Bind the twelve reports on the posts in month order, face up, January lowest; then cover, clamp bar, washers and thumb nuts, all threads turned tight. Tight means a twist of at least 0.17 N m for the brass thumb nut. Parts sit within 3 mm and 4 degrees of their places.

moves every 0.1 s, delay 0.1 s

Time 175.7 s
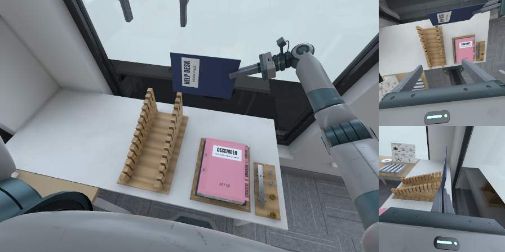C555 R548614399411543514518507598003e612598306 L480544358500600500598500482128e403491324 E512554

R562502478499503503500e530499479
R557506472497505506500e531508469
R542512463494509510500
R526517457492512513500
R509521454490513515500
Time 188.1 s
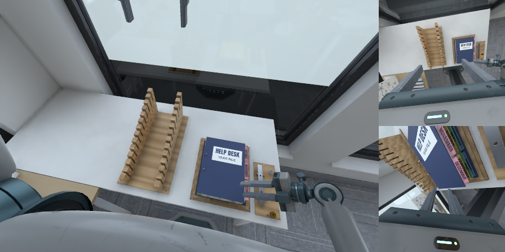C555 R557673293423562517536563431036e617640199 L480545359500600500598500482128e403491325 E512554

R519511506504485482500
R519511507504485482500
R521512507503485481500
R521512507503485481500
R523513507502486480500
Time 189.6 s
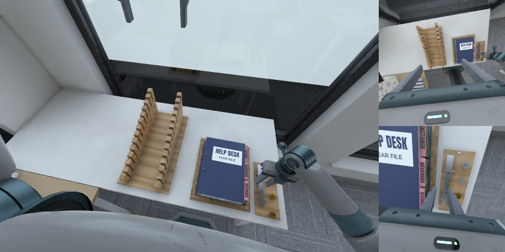C555 R587692305495600499598505480036e631633231 L480545359500600500598500482128e403491325 E512554

R505502502501498496500
R502501500
hold
hold
hold
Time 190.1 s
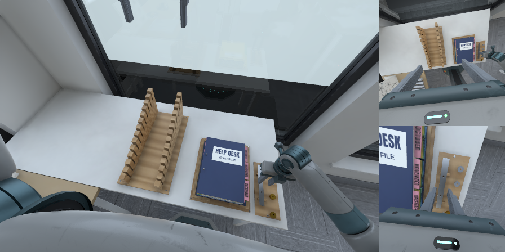C555 R589693306500600500598500482036e631633232 L480545359500600500598500482128e403491325 E512554

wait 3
R499499499
hold
hold
R499505501
R499511502
R499519503500501499500
R499523502
R499522501
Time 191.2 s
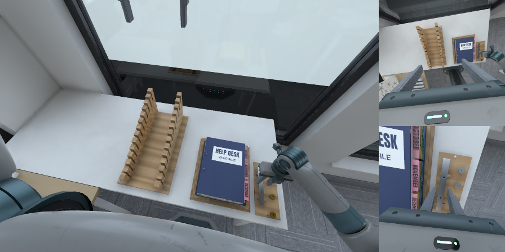C555 R589697307500600499598500482036e630634232 L480545359500600500598500482128e403491325 E512554

R499517500501500500500
R500509499
R500503499
hold
R500499499500500500464
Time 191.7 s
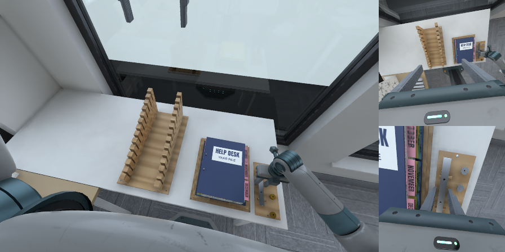C555 R589703307500600500598500481036e628635231 L480545359500600500598500482128e403491325 E512554

hold
hold
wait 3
R500490500
R500480500e502498504
R498464501e504496507
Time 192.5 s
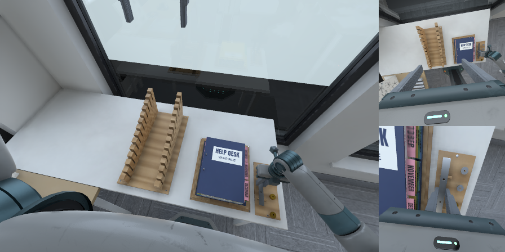C555 R589702307500600500598500481021e629635232 L480545359500600500598500482128e403491325 E512554

R494456501e505495513
R480456506e507491528
R465464511e506488544
R451477517e500489556
R444488519e491492560
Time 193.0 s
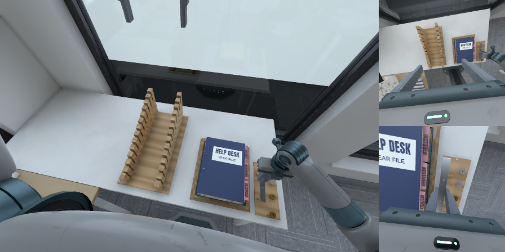C555 R582686309501600500598499481021e631631244 L480544359500600500598500482128e403491325 E512554

R440495520e482496559
R439498520e475499557
R438498520e471498556
R438498520e468496556
R438498520e464495553
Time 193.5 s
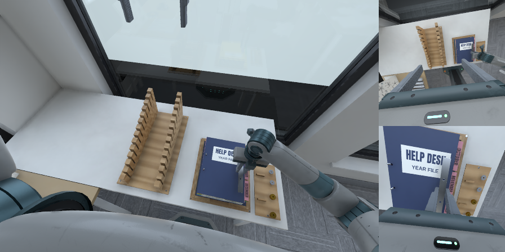C555 R559684317501600500598499481021e623630264 L480544359500600500598500482128e403491325 E512554

R441499520e460498546
R451499516e465497537
R463498512e476494530
R478498506e487493520
R488498503
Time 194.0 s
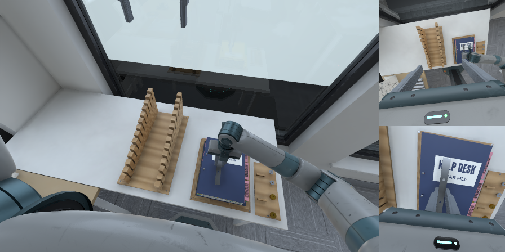C555 R535684325501600500598499481021e607628284 L480545358500600500598500482128e404491325 E512554

hold
hold
hold
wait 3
R501500499
hold
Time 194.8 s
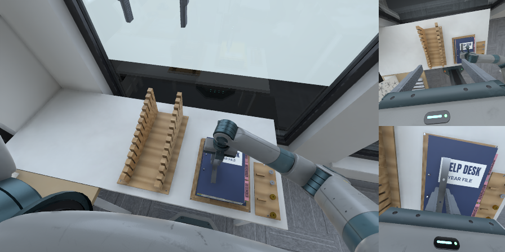C555 R533684325500600500598500481021e606628285 L480545358500600500598500482128e403491325 E512554

hold
hold
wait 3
R490498501500499500500
R479497505
R470496507
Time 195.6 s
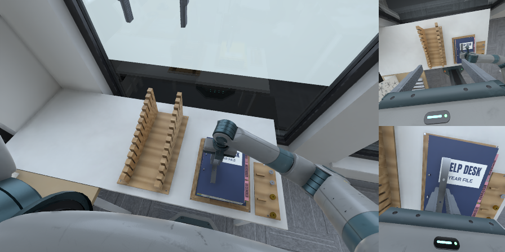C555 R531684326500600500598500482021e606628285 L480545358500600500598500482128e403491325 E512554

R469497509
R476499506
R485502504
R494504500
R499505499
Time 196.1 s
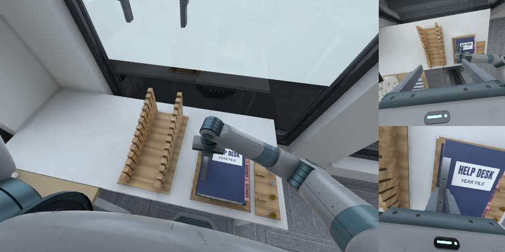C555 R521684328501600499598499482021e595629290 L480545358500600500598500482128e404491325 E512554

hold
hold
hold
hold
R500500499
R500501499
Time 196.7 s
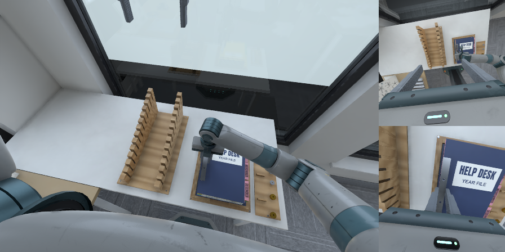C555 R521685328500600500598500482021e595629290 L480545358500600500598500482128e403491325 E512554

R500504499
R501507499
R501510499
R501512499
hold
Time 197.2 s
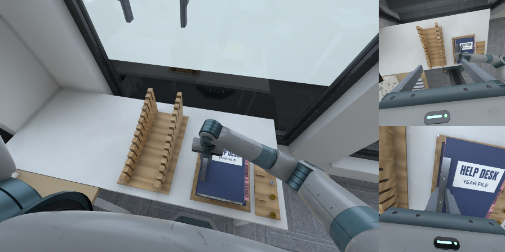C555 R521689329500600500598499482021e595630289 L480545358500600500598500482128e403491325 E512554

R500504499
R500500499
hold
hold
R500499499500500500511
hold
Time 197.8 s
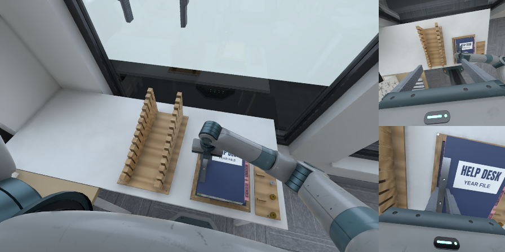C555 R521690329500600500598499482021e595630289 L480545358500600500598500482128e403491325 E512554

hold
hold
R501498499
R501492499
R503486498
R512480496
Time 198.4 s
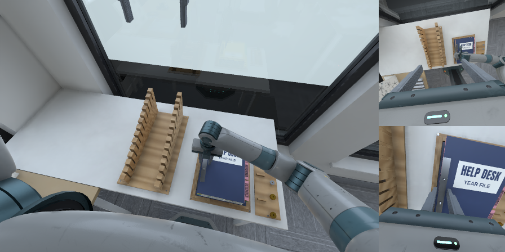C555 R521690329501600499598499482032e595630289 L480545358500600500598500482128e403491325 E512554

R526480493
R542485489e537494485
R553492485
R560498483
R563499483500500500503
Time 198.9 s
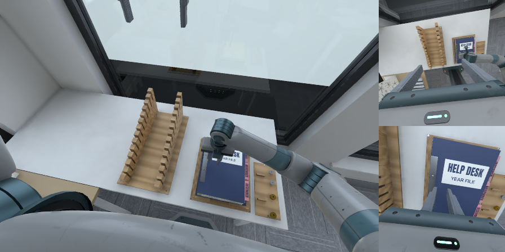C555 R532683326500600500598500482032e606627285 L480545358500600500598500482128e403491325 E512554

R563500483
R562500483
R562500483
R562501483
R560501483e542479461
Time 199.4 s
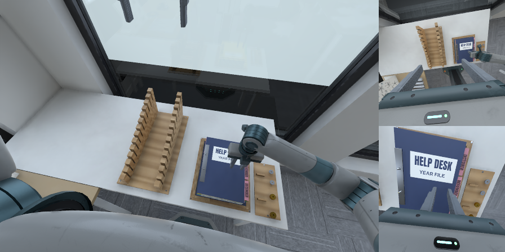C555 R562683319500600500598500482035e633618268 L480544358500600500598500482128e403491325 E512554

R558502484
R555503484
R553504486
R548507487
R544510488
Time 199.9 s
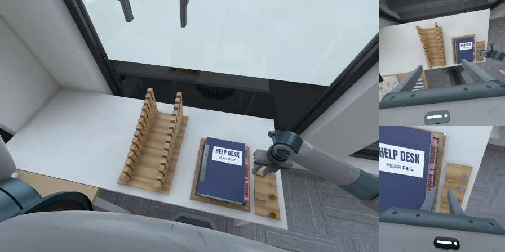C555 R586685313500600500598500482035e648608253 L480544359500600500598500482128e403491325 E512554

R539515489
R535518490
R527516492
R519512494
R511507496
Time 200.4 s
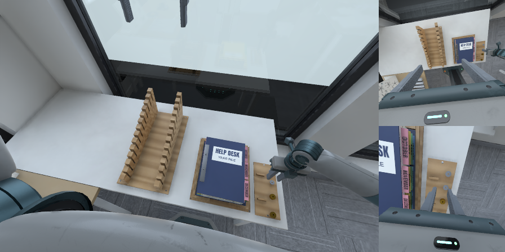C555 R601691310500600499598500482035e653604246 L480544359500600500598500482128e403491325 E512554

R505504498
hold
hold
hold
hold
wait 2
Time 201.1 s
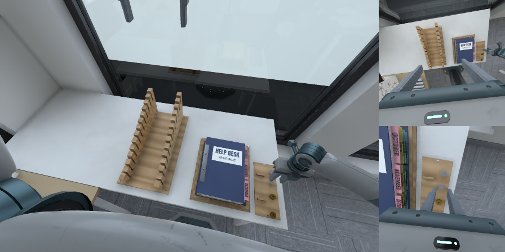C555 R604693309500600500598500482035e654603244 L480544359500600500598500482128e403491325 E512554

hold
R499498500
R498498500
hold
R499499499
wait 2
R499502499
R499506499
R499512499
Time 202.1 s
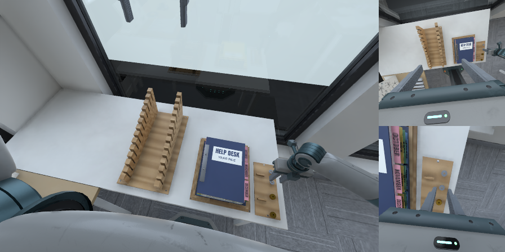C555 R604694309500600500598500482035e653604244 L480544359500600500598500482128e403491325 E512554

R500516499
R500519499
R500519498
R500516498
R499511499501501500500
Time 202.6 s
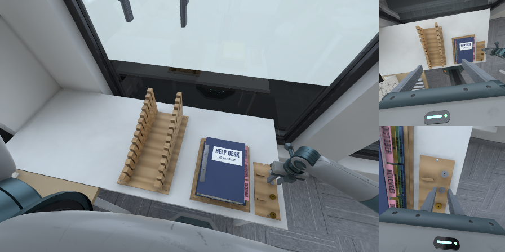C555 R604701309500600499598500482035e652606244 L480544359500600500598500482128e403491325 E512554

R499506500
hold
hold
R500499499500500500465
hold
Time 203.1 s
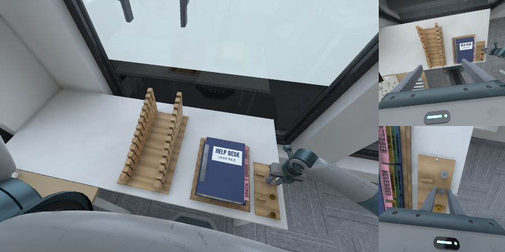C555 R604704309500600500598500481035e651608244 L480544359500600500598500482128e403491325 E512554

hold
hold
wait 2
R499490500
R499480500
R498465500
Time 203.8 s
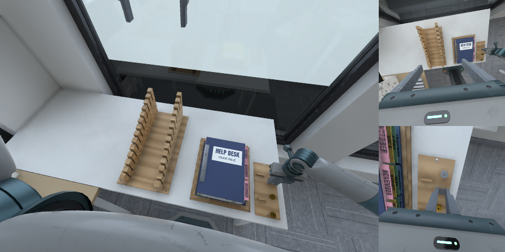C555 R604702309500600500598500481021e651607244 L480544359500600500598500482128e403491325 E512554

R496456499
R487452501
R476455502
R461464505
R450474506
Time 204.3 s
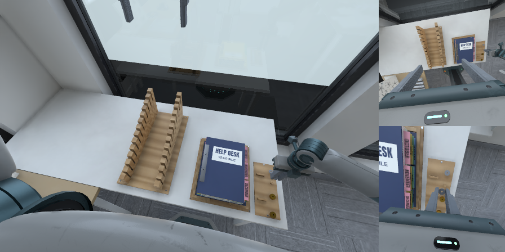C555 R599684309500600500598500481021e654602245 L480544359500600500598500482128e403491325 E512554

R442484507
R439490508
R438494508e463532538
R438495507
R438495507
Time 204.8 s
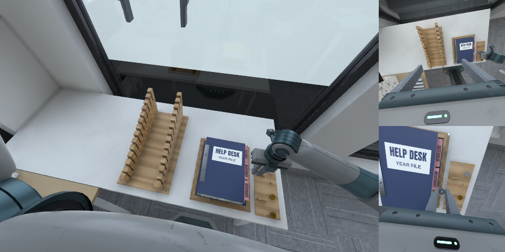C555 R574678312500600500598500482021e644611259 L480544359500600500598500482128e403491325 E512554

R437495508
R437495508
R437496508e455511544
R438495508e458500548
R438495508e458494549
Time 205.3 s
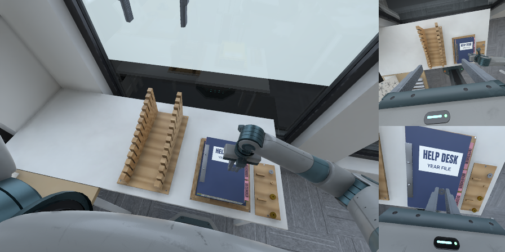C555 R548677315501600500598499481021e624622276 L480544359500600500598500482128e403491325 E512554

R438495507e456492548
R440495507e455491544
R451496506
R463496504
R478497501
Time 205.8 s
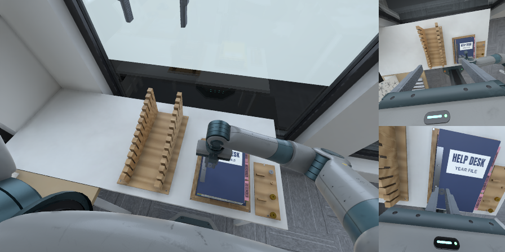C555 R523675318501600500598499481021e605619295 L480545358500600500598500482128e404491325 E512554

R489498500
R496499499
hold
hold
hold
hold
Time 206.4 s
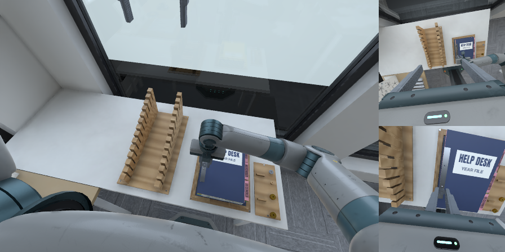C555 R519675319500600500598500482021e600619298 L480545358500600500598500482128e403491325 E512554

hold
R502500499
hold
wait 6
R501504499
R501510499
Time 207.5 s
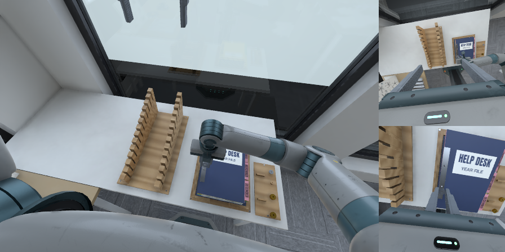C555 R519675319500600500598500482021e600620298 L480545358500600500598500482128e403491325 E512554

R501518499
R500523499
R500522499
R500518499
R500510499
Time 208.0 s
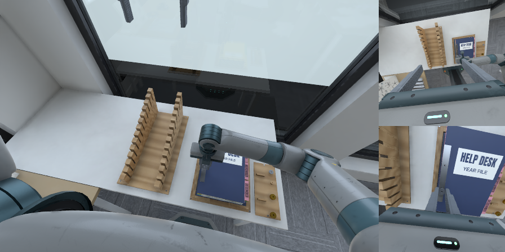C555 R519683319500600500598500481021e600622295 L480545358500600500598500482128e403491325 E512554

hold
hold
hold
R501501499
R501502499
R501504499
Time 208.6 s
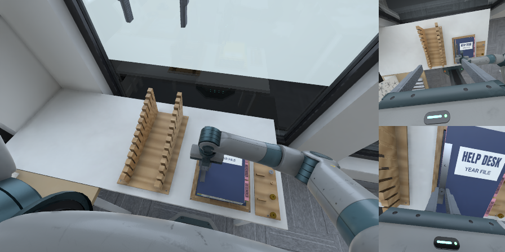C555 R519685319500600500598500482021e600623295 L480545358500600500598500482128e403491325 E512554

R501505499
hold
hold
hold
R500499499
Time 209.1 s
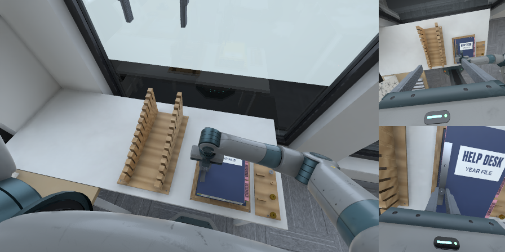C555 R519687319500600500598500482021e600623294 L480545358500600500598500482128e403491325 E512554

hold
hold
R500503499
R500507499
hold
R500503499500500500511
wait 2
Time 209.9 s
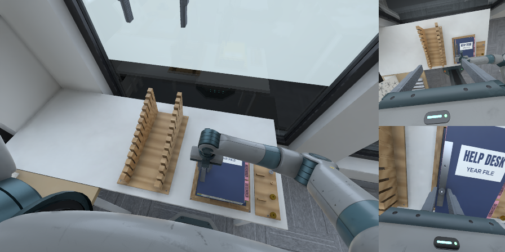C555 R519689319500600500598500482032e600624293 L480545358500600500598500482128e403491325 E512554

hold
R501498499
R501493499
R503486499
R516482500
R532482500
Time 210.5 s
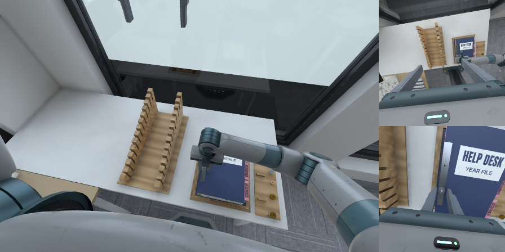C555 R520686319500600500598500482032e601622294 L480545358500600500598500482128e403491325 E512554

R549488500
R558494499
R563499500
R565500500
R565500500
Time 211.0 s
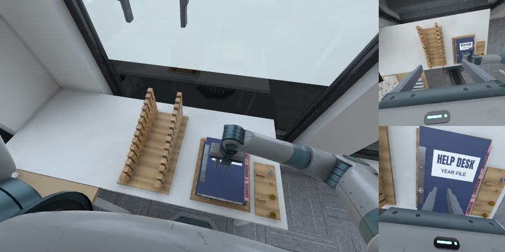C555 R541683320500600500598500482032e617617289 L480545358500600500598500482128e403491325 E512554

R565500500500500500503e547480468
R564500500
R564500500
R562500501
R560502500
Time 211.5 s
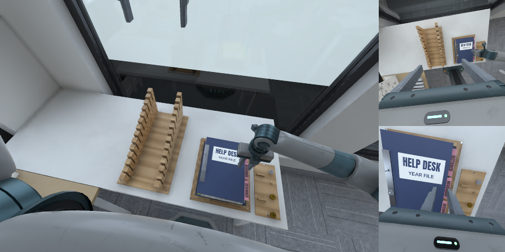C555 R569683321500600500598500482035e637608276 L480544358500600500598500482128e403491325 E512554

R557503501
R554505500
R550507500
R546510500
R541515500
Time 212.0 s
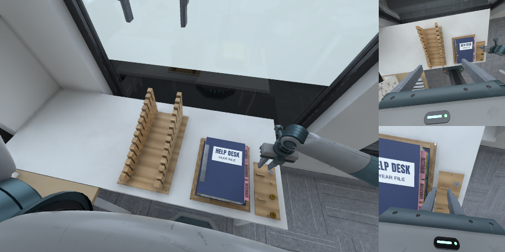C555 R592686322500600500598500482035e650599264 L480544359500600500598500482128e403491325 E512554

R535518500
R528516499
R519512499
R512507499
hold
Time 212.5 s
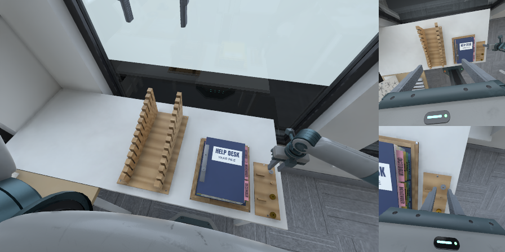C555 R606693322500600500598500482035e653597257 L480544359500600500598500482128e403491325 E512554

R502501499
hold
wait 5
R498498500
hold
hold
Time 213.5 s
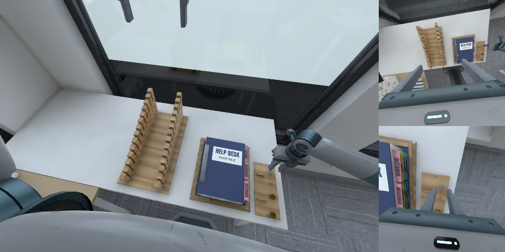C555 R606693322500600500598500482035e653597257 L480544359500600500598500482128e403491325 E512554

hold
R499502499
R499506499
R499512499
R499516499
R499518499
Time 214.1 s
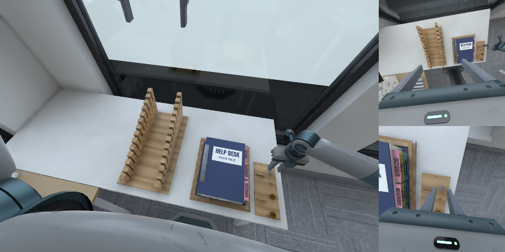C555 R606696322500600500598500482035e652598258 L480544359500600500598500482128e403491325 E512554

R500518499
R499515500
R499512500
R499507499
hold
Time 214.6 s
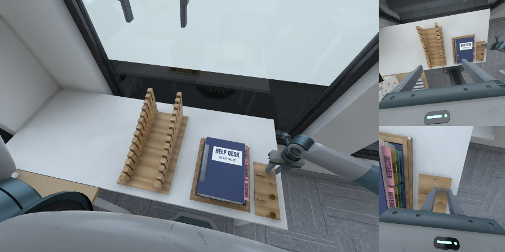C555 R606703322500600500598500482035e650601258 L480544359500600500598500482128e403491325 E512554

hold
R500499499501500500465
hold
hold
hold
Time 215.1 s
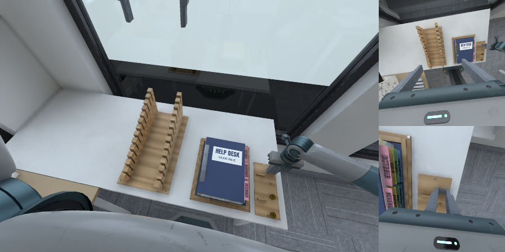C555 R606704322500600500598500482021e651602258 L480544359500600500598500482128e403491325 E512554

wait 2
R499489500
R499478500
R498461500
R494452500
R481449503
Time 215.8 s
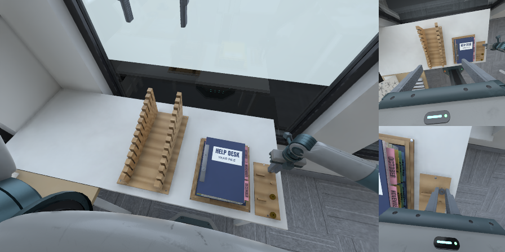C555 R606698322500600501598500482021e652599257 L480544359500600500598500482128e403491325 E512554

R467454506
R451466510
R441477512
R435487513
R433492513
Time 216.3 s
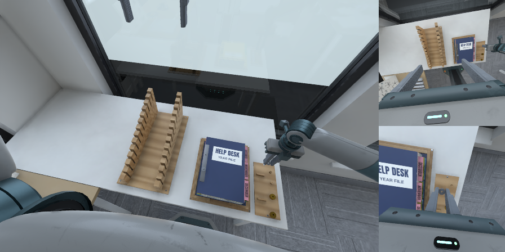C555 R589680326500600501598500482021e647598269 L480544359500600500598500482128e403491325 E512554

R432494513
R431495513
R431495513
R431495513
R432494514
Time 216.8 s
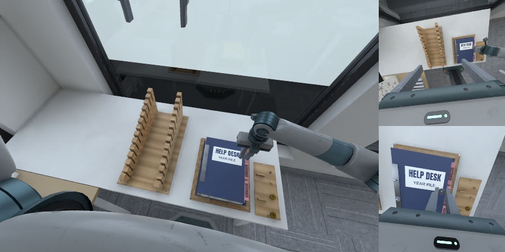C555 R560678331500600500598500482021e629607287 L480544358500600500598500482128e403491325 E512554

R432494514
R432494514
R435495512
R446496510
R460496507
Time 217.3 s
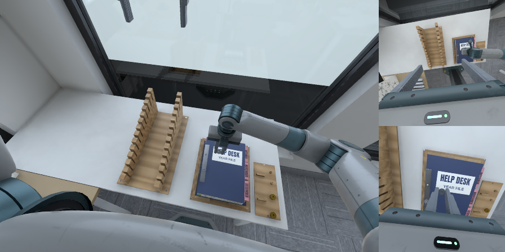C555 R534676336500600500598500482021e610611299 L480544358500600500598500482128e403491325 E512554

R476497504
R487498502
hold
hold
hold
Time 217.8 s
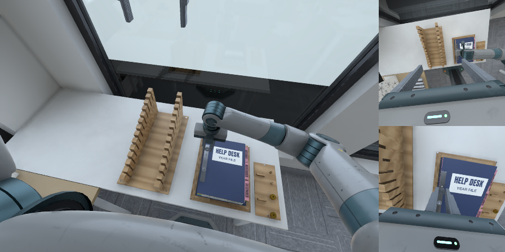C555 R522675339500600500598500482021e600612304 L480544358500600500598500482128e403491325 E512554

hold
hold
hold
R501499498
hold
hold
R501499499
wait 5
R501505499
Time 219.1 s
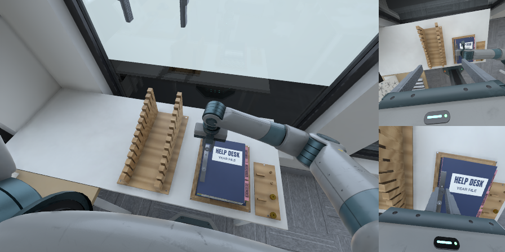C555 R522675338500600500598500482021e600612304 L480544358500600500598500482128e403491325 E512554

R501511499
R501519498
R500523499
R501523499
R500518499
